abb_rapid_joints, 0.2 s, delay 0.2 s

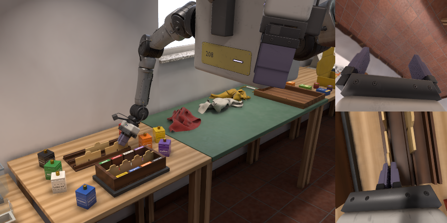R joints -27 68 -47 77 -104 -25 -5, 170 -580 57, 64 4 -77, 6 -100 0, 4. L joints -9 119 19 113 -65 77 -22, 428 420 670, 19 -2 -98, -77 -62 -13, 94. Torso joints 582. Camera 797 691 785, -54 -76 -37, -81 58 0
T_ROB_R: MoveAbsJ [-27.4,68.3,-46.8,77.0,-103.5,-25.4,-4.8], vmax, fine, tool0;
T_ROB_R: g_MoveTo 4.4;
T_ROB_L: MoveAbsJ [-8.9,118.6,19.3,112.8,-64.7,76.9,-21.8], vmax, fine, tool0;
T_ROB_L: g_MoveTo 94.0;
Set_torso [581.9];

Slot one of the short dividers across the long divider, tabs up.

T_ROB_R: MoveAbsJ [-29.4,70.2,-45.8,79.5,-101.0,-25.8,-6.5], vmax, fine, tool0;
T_ROB_R: g_MoveTo 0.2;
